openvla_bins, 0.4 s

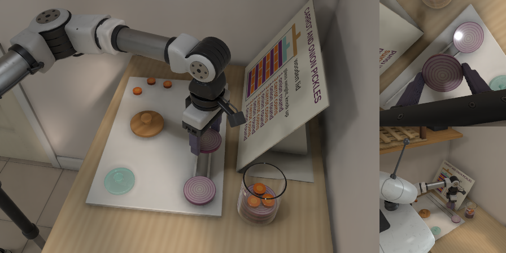R 37 27 776, 1 66 75, -59 61 -53, 70. Base. Camera 717, -1 -66 -75

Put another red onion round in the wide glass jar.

133 125 116 126 65 55 153 128 128 128
